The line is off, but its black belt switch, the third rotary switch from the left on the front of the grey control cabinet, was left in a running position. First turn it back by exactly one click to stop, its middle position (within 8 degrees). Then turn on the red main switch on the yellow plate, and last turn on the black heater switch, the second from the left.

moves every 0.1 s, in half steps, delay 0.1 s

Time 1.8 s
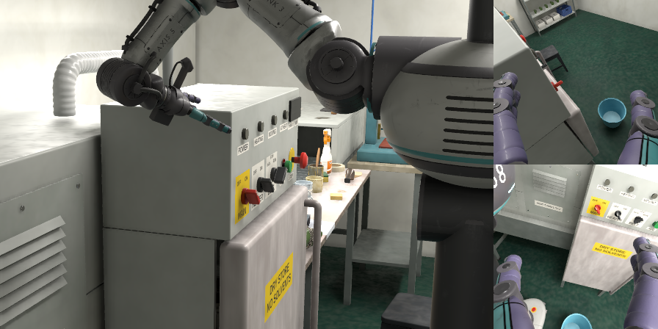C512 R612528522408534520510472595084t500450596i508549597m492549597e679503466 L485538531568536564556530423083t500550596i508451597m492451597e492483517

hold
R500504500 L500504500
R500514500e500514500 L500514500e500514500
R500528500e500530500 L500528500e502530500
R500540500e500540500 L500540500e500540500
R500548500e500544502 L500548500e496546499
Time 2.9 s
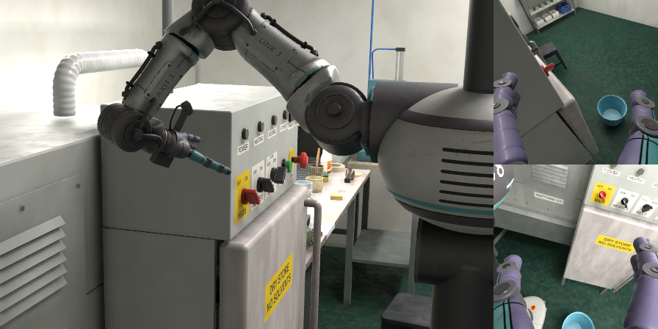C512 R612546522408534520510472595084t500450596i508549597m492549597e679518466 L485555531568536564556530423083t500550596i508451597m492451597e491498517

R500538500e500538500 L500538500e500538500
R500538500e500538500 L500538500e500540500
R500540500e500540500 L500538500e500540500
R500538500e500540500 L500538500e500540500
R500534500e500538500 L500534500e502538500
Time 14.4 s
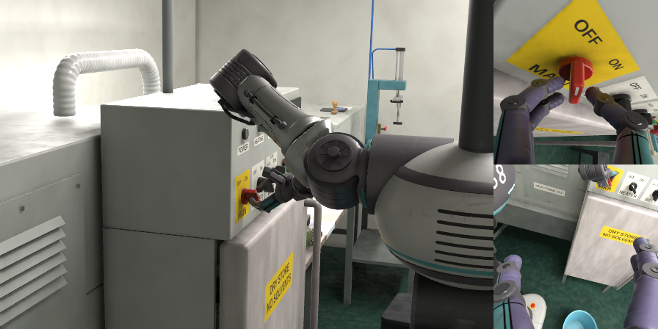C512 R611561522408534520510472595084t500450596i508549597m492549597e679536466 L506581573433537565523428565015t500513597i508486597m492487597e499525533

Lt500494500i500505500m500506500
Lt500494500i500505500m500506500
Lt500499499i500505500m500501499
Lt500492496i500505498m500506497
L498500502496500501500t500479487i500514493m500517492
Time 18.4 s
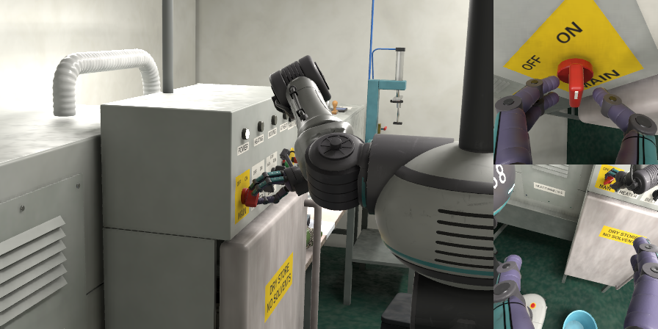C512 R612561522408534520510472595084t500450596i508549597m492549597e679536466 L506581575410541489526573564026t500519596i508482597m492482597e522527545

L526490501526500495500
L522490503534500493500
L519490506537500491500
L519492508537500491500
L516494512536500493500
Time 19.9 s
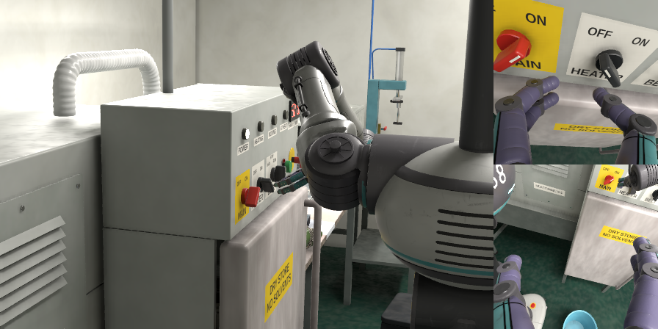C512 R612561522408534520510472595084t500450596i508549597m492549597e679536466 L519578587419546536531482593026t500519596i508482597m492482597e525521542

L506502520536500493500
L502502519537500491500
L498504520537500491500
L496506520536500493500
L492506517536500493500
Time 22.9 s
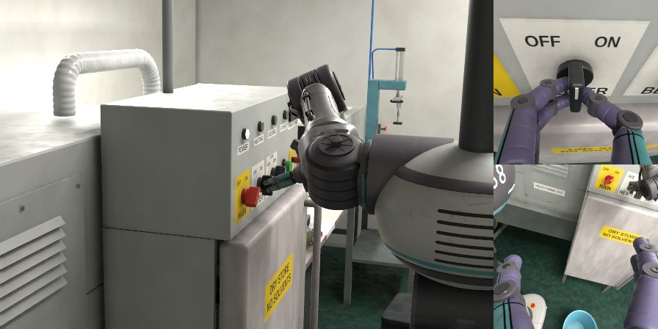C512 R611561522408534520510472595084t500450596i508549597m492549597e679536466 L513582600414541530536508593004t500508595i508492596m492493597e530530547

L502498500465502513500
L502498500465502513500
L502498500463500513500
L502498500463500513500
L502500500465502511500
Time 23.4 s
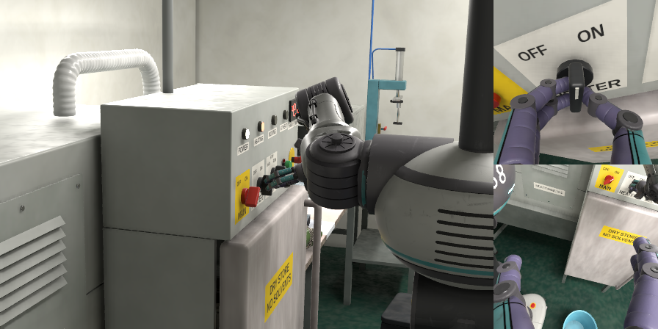C512 R611561522408534520510472595084t500450596i508549597m492549597e679536466 L513582600409539516533544584004t500508595i508492596m492493597e533536549

L502500500465502511500
L502498500465502511500t500475481i500523486m500522487
L502498500469502510500t500488494i500511496m500510496
L502500500478502508500t500500499i500500501m500500501
L502500500487500503500t500501500i500499500m500499500
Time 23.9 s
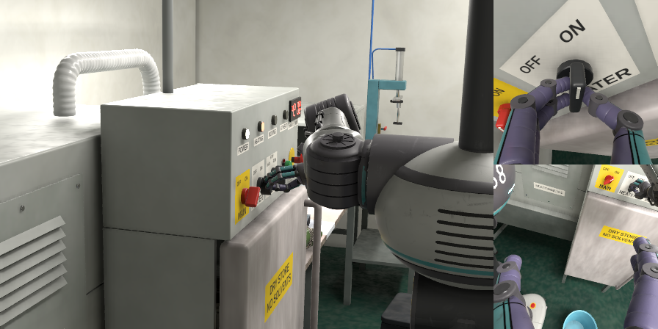C512 R612561522408534520510472595084t500450596i508549597m492549597e679536466 L513582600406534505529570565005t500509595i508492597m492493597e537543550

L500500500496500501500
Li500499499m500500499
Lt500501499i500498499m500499499
Lt500506500i500494499m500493499
L500498500t500511500i500492500m500490499
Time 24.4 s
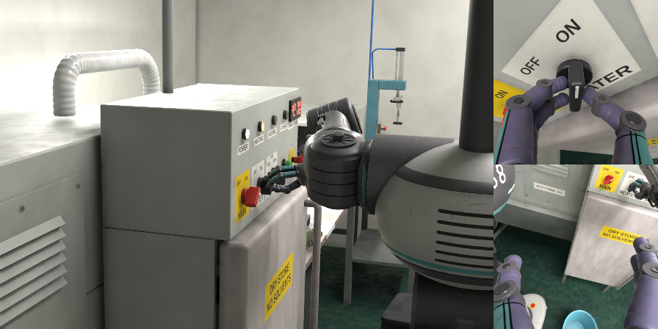C512 R612561522408534520510472595084t500450596i508549597m492549597e679536466 L513582600406533504528573563010t500511595i508489596m492490597e538544550

L508496500t500508500i500494500m500492500
L518494500t500501500i500499500m500498500
L533490499500502498500t500502500i500497500m500497500
L547486498501504496500t500505500i500494500m500495500
L558482498502506490500t500509500i500491500m500491500
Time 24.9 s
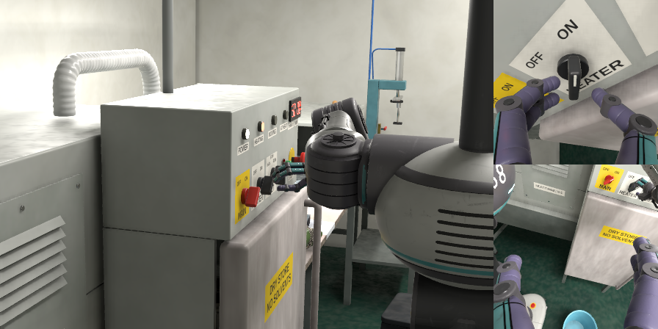C512 R612561522408534520510472595084t500450596i508549597m492549597e679536466 L519580600406534506530572563026t500519595i508482596m492482596e540544550

L566480499503508486500t500511500i500489500m500489500
L569480500503510486500
L569480500503510484500
L557482500503508486500
L543486499500506490500
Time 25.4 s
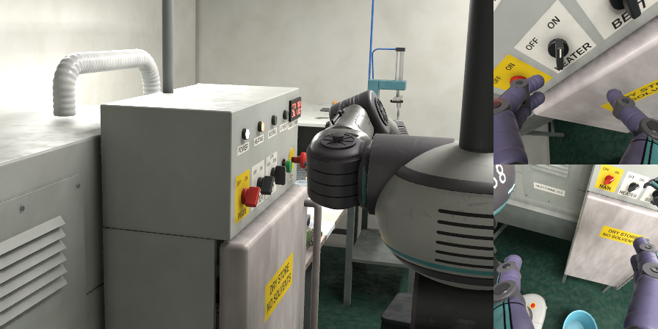C512 R612561522408534520510472595084t500450596i508549597m492549597e679536466 L535576600411544513542567562048t500530596i508471597m492471596e548541548

L525494499
L508498500
hold
hold
hold
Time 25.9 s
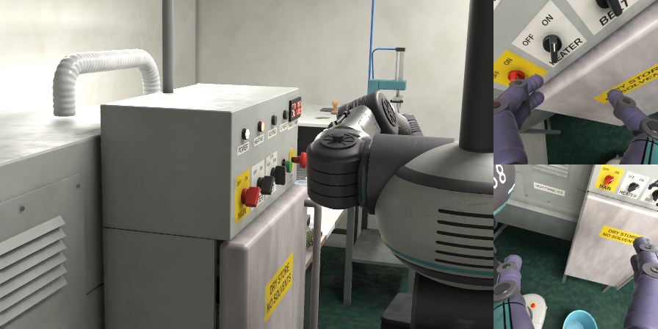C512 R612561522408534520510472595084t500450596i508549597m492549597e679536466 L542574600414548516547564560049t500531595i508470596m492470596e551541547

hold
hold
hold
hold
hold
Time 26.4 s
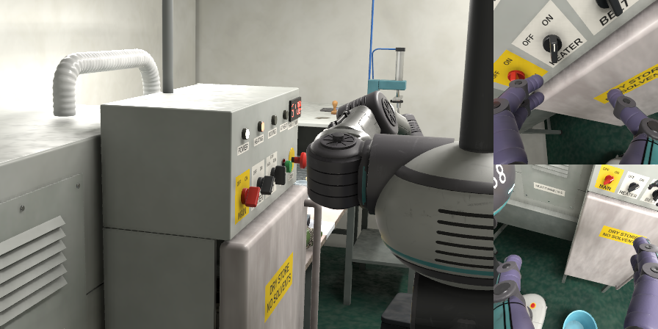C512 R612561522408534520510472595084t500450596i508549597m492549597e679536466 L542574601414548516547565560049t500531595i508470596m492470596e551541547

hold
hold
hold
hold
hold
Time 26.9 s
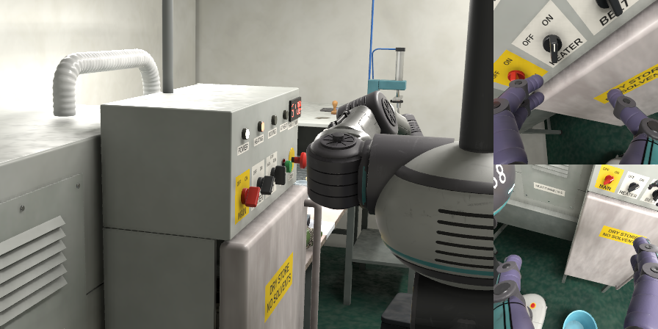C512 R612561522408534520510472595084t500450596i508549597m492549597e679536466 L542574601414548516547565560049t500531595i508470596m492470596e551541547

hold
hold
hold
hold
hold
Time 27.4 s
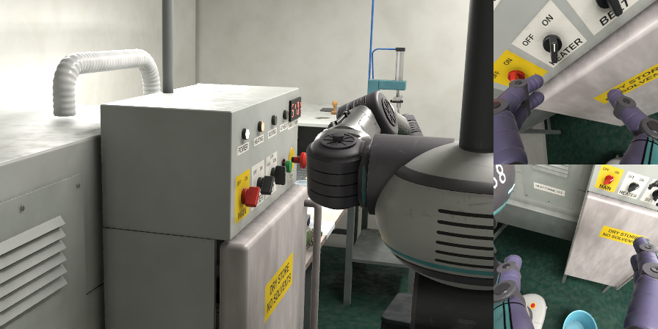C512 R612561522408534520510472595084t500450596i508549597m492549597e679536466 L542574601414548516547565560049t500531595i508470596m492470596e551541547

done
